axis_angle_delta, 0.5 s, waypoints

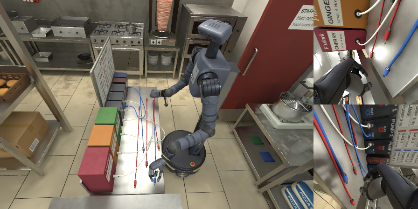R 412 -137 80, 16 -71 -69, 98 19 3, 10, tips 15 29 124, 15 65 125, 6 44 74, -10 40 66, -21 39 59. L 340 612 80, -6 74 -68, -100 -6 2, 9, tips 15 -30 124, 15 -64 126, 7 -44 74, -10 -40 66, -21 -39 59. Base. Camera 366 924 1002, 1 -72 -70, -100 -7 6

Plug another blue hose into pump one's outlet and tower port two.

right position: -0.5 -0.9 -0.8; rotation: -0.25 0.62 -0.74 3.1; gripper: 0.9; thumb: 0.0 0.0 0.0; index: 0.0 -0.1 0.0; middle: 0.0 0.0 0.0; ring: 0.0 0.0 0.0; little: 0.0 0.0 0.0
left position: -0.6 0.1 -0.9; rotation: -0.19 -0.31 0.93 2.9; gripper: 0.9; thumb: 0.0 0.0 0.0; index: 0.0 0.0 0.0; middle: 0.0 0.0 0.0; ring: 0.0 0.0 0.0; little: 0.0 0.0 0.0
base: 0.0 0.0 0.0
